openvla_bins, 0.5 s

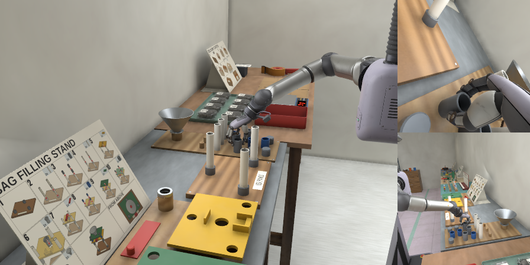R 153 40 1457, 1 93 37, -100 3 -5, 27, tips 13 18 105, 20 58 105, 5 58 105, -8 34 54. Base. Camera 617, -1 -93 -37

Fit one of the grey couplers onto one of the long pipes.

117 83 90 128 134 131 38 128 129 128 129 126 128 128 127 128 128 128 125 128 128 128
